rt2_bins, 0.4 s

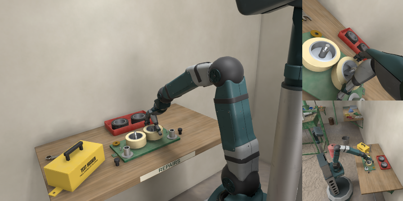R 529 -196 915, -1 1 -100, 91 -41 -2, 96, tips 15 -17 121, 21 112 121, 3 108 124. Base. Camera -68 630 1434, 55 -76 -34, -82 -56 -7

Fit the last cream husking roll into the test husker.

0 120 113 132 150 176 122 0 128 128 128 128 125 130 128 128 128 128 128 128
